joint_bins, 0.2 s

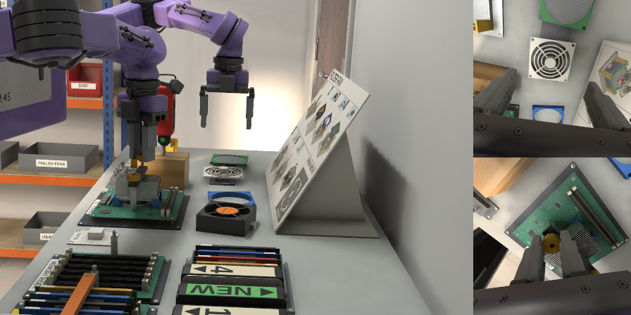R joints 103 9 81 106 72 96 -6, 352 72 103, 0 0 -100, 95 -30 0, 24. L joints 135 67 46 114 -45 -99 -6, 454 314 135, 0 -1 -100, 97 25 0, 94. Torso joints 705. Base. Camera 869 -1080 415, -26 94 -24, 96 28 4

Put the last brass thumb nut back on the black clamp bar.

127 128 127 128 127 127 129 42 128 128 128 128 128 128 128 255 128 128 128 128
